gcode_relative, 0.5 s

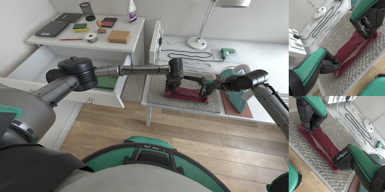R 433 -250 65, -22 0 -97, 94 28 -21, 0, tips 14 44 124, 23 51 126, 2 51 126, -13 47 121, -28 49 110. L 441 -90 65, -22 2 -98, -94 28 22, 0, tips 13 -45 125, 21 -51 126, 2 -50 126, -13 -47 121, -28 -49 109. Base. Camera 126 13 534, 48 10 -87, 17 -99 -2

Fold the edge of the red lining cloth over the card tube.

T1 G91 G1 X19.8 Y0.5 Z-3.1 A0.1 B7.0 C0.0 S0.0
T2 G91 G1 X18.5 Y1.1 Z-3.1 A-0.2 B6.9 C0.4 S0.0
